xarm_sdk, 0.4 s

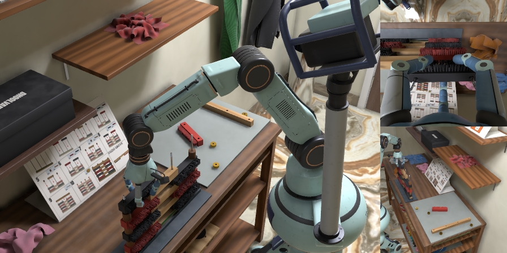R 474 217 257, 2 0 -100, 84 54 2, 52, tips 0 -33 146, 28 14 145, -33 18 147. Base. Camera 183 1177 1289, 12 -78 -61, -99 -14 -1
arm.set_servo_cartesian([473.6, 217.2, 256.8, 179.0, 0.9, 122.5])
arm.set_gripper_position(309)
arm.move_thumb(0.0, -32.6, 145.6)
arm.move_index(27.6, 13.8, 144.9)
arm.move_middle(-33.2, 18.4, 146.6)
base.move(0.0, 0.0, 0.0)

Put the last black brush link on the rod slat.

arm.set_servo_cartesian([473.8, 217.3, 243.5, 178.9, 1.0, 122.7])
arm.set_gripper_position(221)
arm.move_thumb(0.0, -29.1, 144.7)
arm.move_index(21.6, 14.8, 143.9)
arm.move_middle(-23.0, 11.7, 144.5)
base.move(0.0, -0.1, 0.0)
